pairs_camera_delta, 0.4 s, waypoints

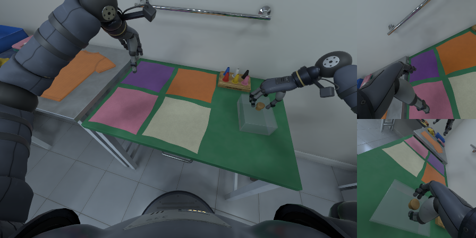R 348 -60 561, 0 59 81, -95 -26 18, 42, tips 15 19 125, 24 75 125, 6 76 125, -10 41 66, -22 40 59. L -156 -221 501, 0 59 81, 2 81 -59, 96, tips 15 12 123, 21 -106 124, 4 -106 125, -13 -107 122, -28 -104 102. Base. Head -1 54. Camera 1269, 0 -59 -81

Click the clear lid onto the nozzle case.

R: position x=+0 y=+0 z=+0 grip=-13 thumb thumb_x=+0 thumb_y=+7 thumb_z=-1 index index_x=+0 index_y=-7 index_z=+0 middle middle_x=+0 middle_y=-7 middle_z=+0 ring ring_x=+0 ring_y=+0 ring_z=-1 little little_x=+0 little_y=+0 little_z=+0 | L: position x=+0 y=+0 z=+0 | base forward=+0 left=+0 turn_left=+0.0
